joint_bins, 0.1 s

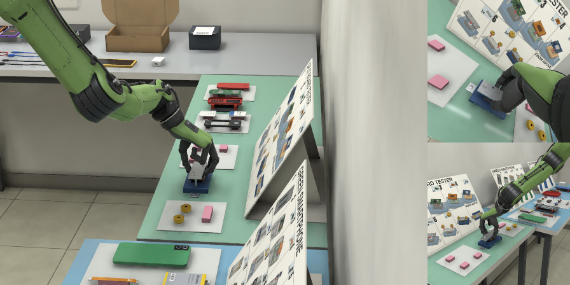R joints -10 37 82 -73 91, 333 -515 44, -4 1 -100, 8 -100 -1, 30, tips 16 24 124, 23 69 125, 6 69 125, -11 43 55. Torso joints 892. Base. Camera -1255 -899 869, 89 19 -42, 20 -98 -2

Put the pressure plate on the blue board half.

128 128 128 128 128 40 128 128 128 128 128 128 128 128 128 128 128 128 128 128 128 128
